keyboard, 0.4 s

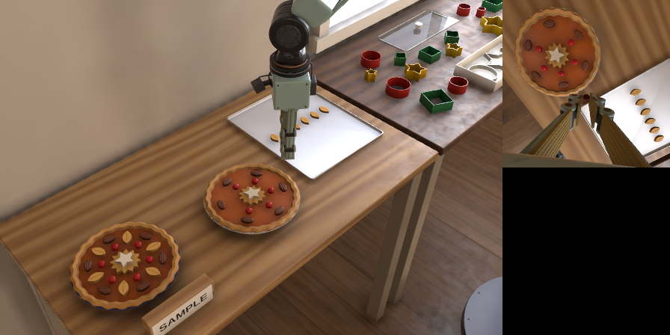R 86 891 1055, 2 100 1, -5 -1 100, 15. Camera 998, 0 67 74, 100 1 0

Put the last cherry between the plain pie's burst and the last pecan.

> a74 f3 s64 q9 x2
